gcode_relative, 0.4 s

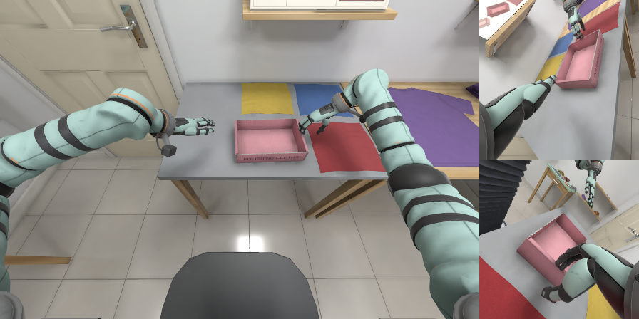R 591 -265 833, 0 0 -100, 0 100 0, 45, tips 13 11 104, 18 68 105, 4 68 105. L 479 137 901, 0 0 -100, -83 56 0, 25, tips 46 -87 63, 22 -120 81, 3 -128 86. Base. Head 0 45. Camera 181 0 1280, 54 0 -84, 0 -100 0

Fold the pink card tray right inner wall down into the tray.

T1 G91 G1 X0.0 Y-0.7 Z15.0 A0.0 B0.0 C0.0 S80.6
T1 M100 (thumb) -0.1 -20.7 -3.9
T1 M100 (index) -0.1 21.1 -4.4
T1 M100 (middle) -0.1 21.4 -2.7
T2 G91 G1 X3.1 Y-8.5 Z-2.0 A-0.4 B-0.7 C3.0 S24.2
